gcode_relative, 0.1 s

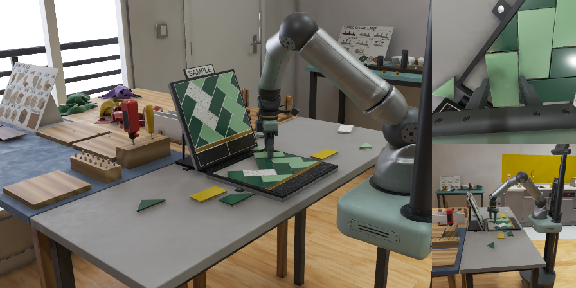R 517 -47 35, 0 0 -100, -70 72 0, 50. Base. Camera -406 1235 581, 64 -70 -31, -74 -67 -3

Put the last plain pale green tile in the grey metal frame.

G91 G1 X0.0 Y0.0 Z0.0 A0.0 B0.0 C0.0 S65.0
